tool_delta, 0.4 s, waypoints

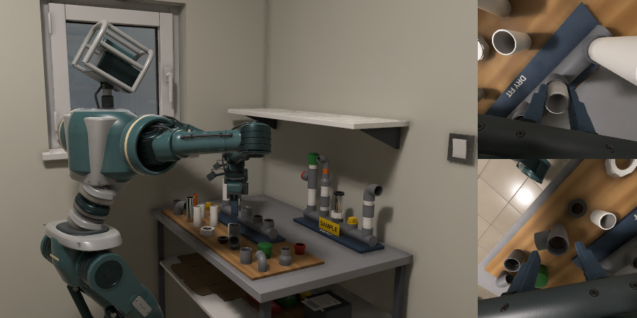R -11 441 1465, 0 100 0, 5 0 100, 54. L -8 462 1760, 0 100 0, 51 0 86, 31. Base. Camera 568, 0 17 99, 100 -1 0

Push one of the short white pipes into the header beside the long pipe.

R500500500 L500500500500500500512
